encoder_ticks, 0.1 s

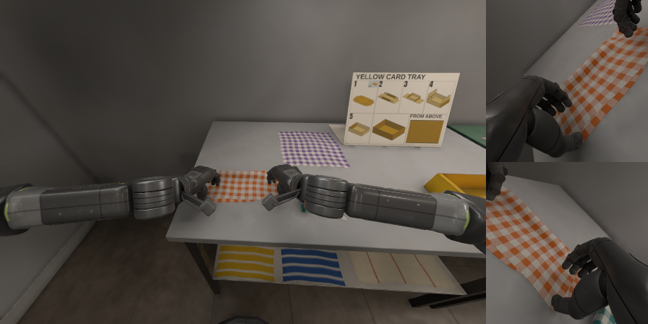R joints 90 44 -86 127 33 -71 73, 503 -77 863, 26 9 -96, 91 30 27, 43, tips 16 18 124, 21 76 125, 4 76 126, -12 77 121, -28 78 109. L joints 96 54 -94 132 34 -65 74, 487 126 862, 26 -9 -96, -92 29 -28, 42, tips 16 -19 124, 21 -77 125, 4 -76 125, -13 -77 121, -28 -79 109. Torso joints 184. Base. Head 3 32. Camera 163 5 1274, 75 4 -66, 5 -100 -1
3069,2550,1066,3492,2426,1241,2875,43,16,18,124,21,76,125,4,76,126,-12,77,121,-28,78,109,3139,2667,981,3554,2432,1313,2894,42,16,-19,124,21,-77,125,4,-76,125,-13,-77,121,-28,-79,109,184,0,0,2048,2082,2412

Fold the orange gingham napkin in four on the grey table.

3066,2556,1065,3495,2421,1246,2873,48,13,14,124,21,77,125,4,77,125,-13,76,121,-28,78,109,3136,2673,979,3555,2429,1318,2891,46,13,-16,124,21,-77,125,4,-76,125,-13,-77,121,-28,-78,109,184,0,0,2048,2083,2412
